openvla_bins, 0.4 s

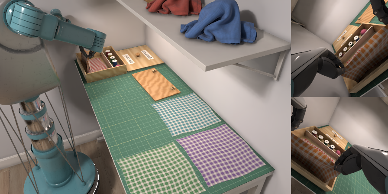R -333 -238 1419, 0 75 66, 91 -27 30, 0, tips 16 42 123, 21 54 125, 4 54 124. L -415 -343 1566, 0 74 67, -91 27 -30, 0, tips 16 -41 123, 21 -55 125, 4 -55 124. Base. Camera 1587, -4 -80 -59

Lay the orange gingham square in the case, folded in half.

141 143 146 132 130 125 0 128 128 128 128 128 128 128 128 128 141 144 146 129 130 125 0 128 128 128 128 128 128 128 128 128 128 128 128
